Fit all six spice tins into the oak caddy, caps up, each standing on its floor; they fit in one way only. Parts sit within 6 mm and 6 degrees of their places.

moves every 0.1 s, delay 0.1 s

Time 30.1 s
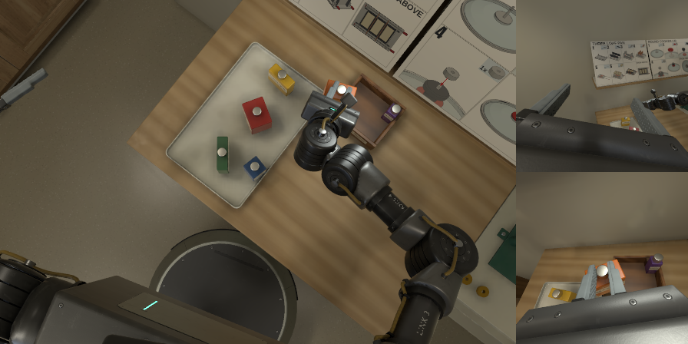C583 R551781333540558571587500450020e582738241 L412685323578507562559526423110e332726246

R513493499500518500500
R514492499500517500500
R514493499501516500500
R513493499500511499500
R511494500500506499500
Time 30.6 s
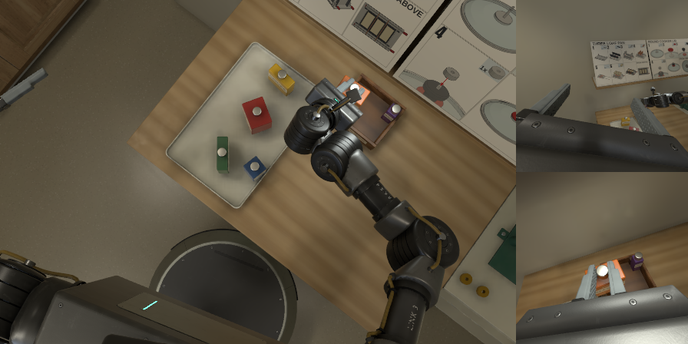C583 R558778333559558556568501427020e576738244 L412685323578507562559526423110e332726246

R507496500500503500500
hold
hold
hold
hold
hold
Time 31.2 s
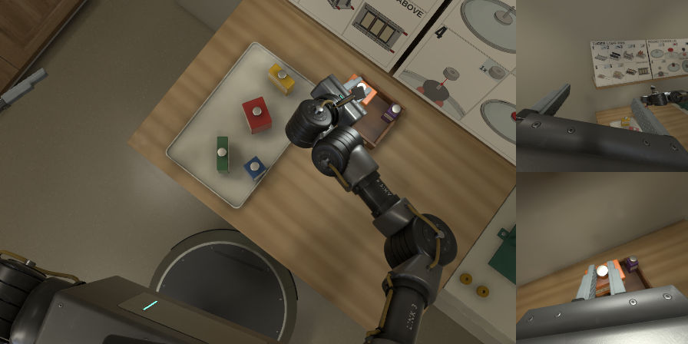C583 R560777333562558553565500424020e576738245 L412685323578507562559526423110e332726246

hold
R511500502
R523500505
R532502506
R533504506
R529508505501499499500
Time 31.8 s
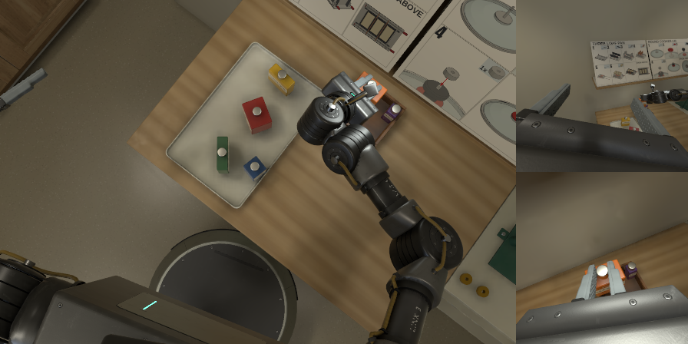C583 R569778335562558553565500424020e581737242 L412685323578507562559526423110e332726246

R521511504
R510516502
R503519501
R499521500
R500520500
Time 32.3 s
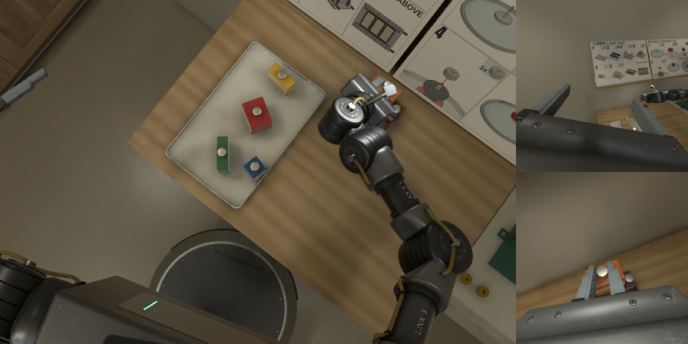C583 R577784336562557554566500425020e582737242 L412685323578507562559526423110e332726246

R500520499
R500520499
R501519499e493508499
R502518499
R502516499
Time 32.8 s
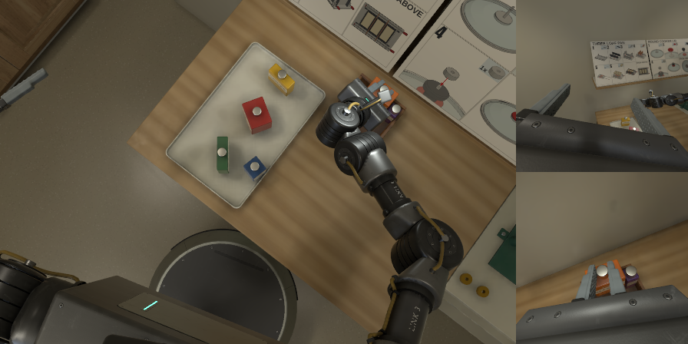C583 R577796336562557554566500424020e578740242 L412685323578507562559526423110e332726246

R501513499
R501511500
R501507500
R500503500
hold
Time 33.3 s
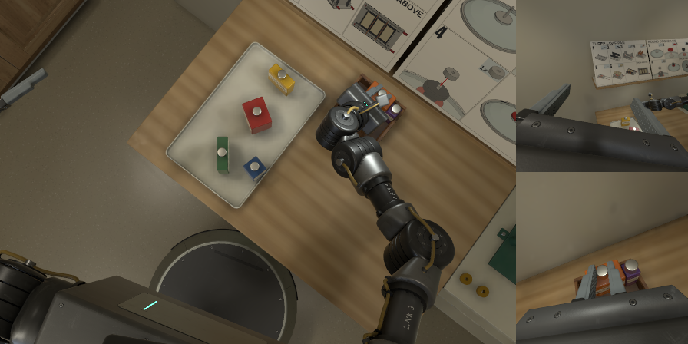C583 R578802336562557554566500425020e576741242 L412685323578507562559526423110e332726246

R500500500
hold
hold
R500500500500500500510
R500500500500500500509
hold
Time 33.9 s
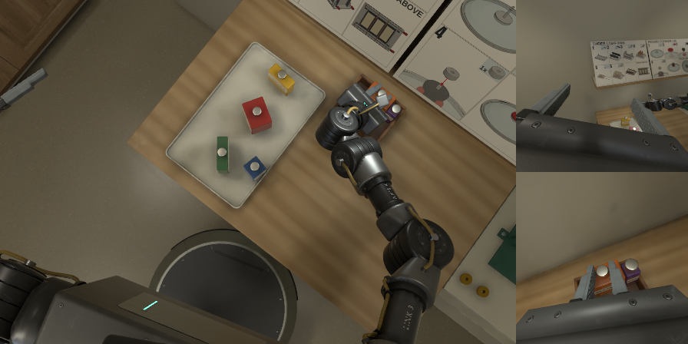C583 R578802336562557554566500425030e576741242 L412685323578507562559526423110e332726246

hold
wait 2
R499490498
R496480497500499500500
R491475496500494501500
R483478495499488501525
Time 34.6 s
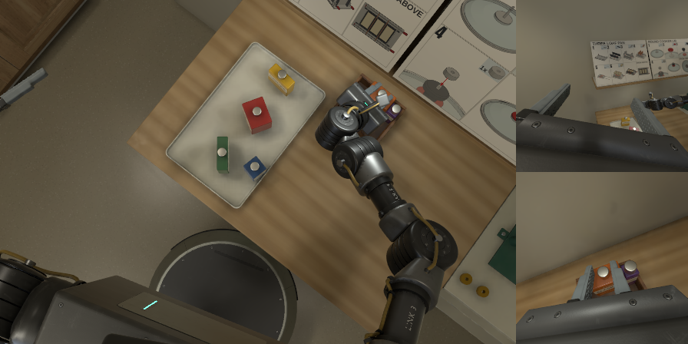C583 R577798336562557554566500425029e578740241 L412685323578507562559526423110e332726246

R476484493499484500500
R468489493500481500500
R462495492500480500500
R458497491500480500500
R458500491500481500500
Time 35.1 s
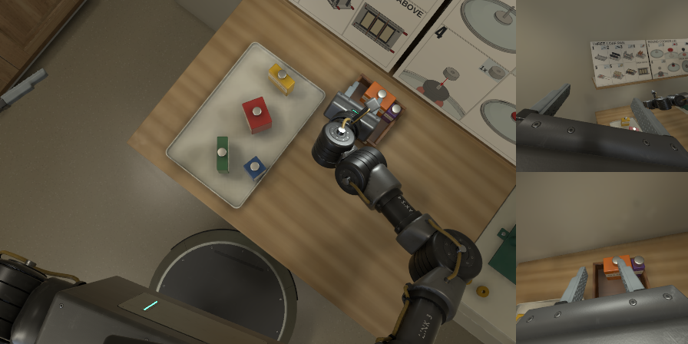C583 R563790332544558569584500446054e587737237 L412685323578507562559526423110e332726246

R460502491499480500500
R463502492499480500500
R465502492500481500500
R464503491500480501500
R464502491500480501500
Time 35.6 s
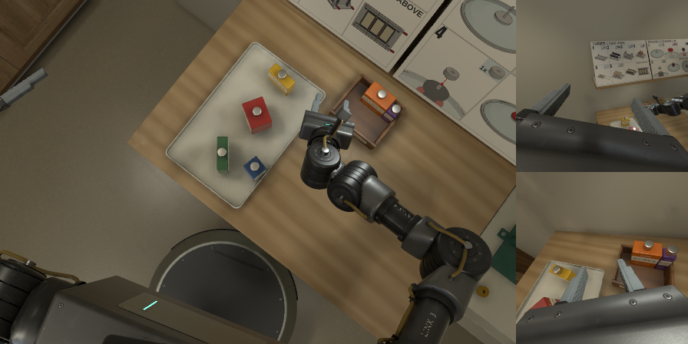C583 R541791327515558580598499482054e591733238 L412685323578507562559526423110e332726246

R463502491500480500500
R462502490500481500500e498499502
R460502489499481500500
R458503488499481500500
R458502489500482500500
